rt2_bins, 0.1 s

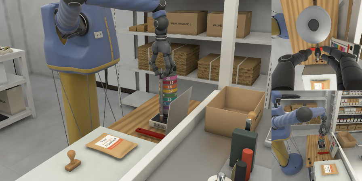R 715 -209 1100, -1 -1 -100, 99 -13 -1, 30, tips 0 -27 177, 15 27 178, -15 26 178. Base. Camera 1410 -1474 1556, -53 77 -36, 83 55 -4

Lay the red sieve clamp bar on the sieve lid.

0 128 128 135 128 128 128 199 128 126 128 128 130 128 128 131 128 128 128 128
